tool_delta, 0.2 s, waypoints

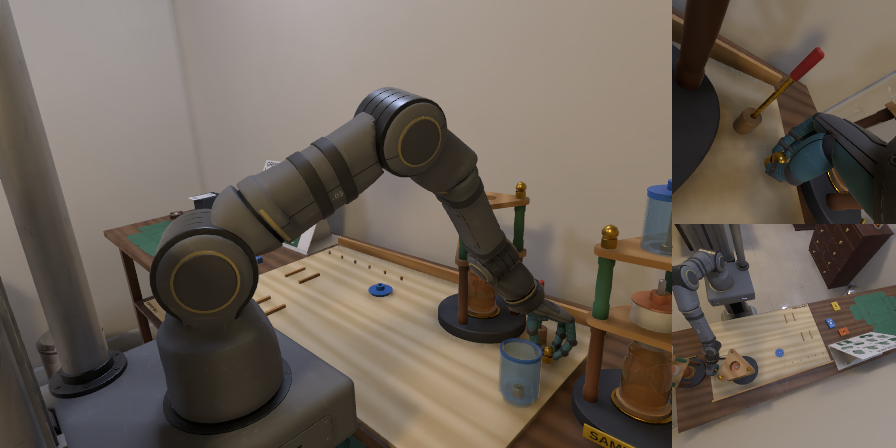R 342 461 635, 0 100 0, 100 0 -5, 12, tips 13 24 104, 18 48 106, 3 48 106. Base. Camera 492, -2 30 95, 100 8 0

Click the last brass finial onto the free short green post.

R500500500500500500488t500504498i500497499m500500499 B500500500
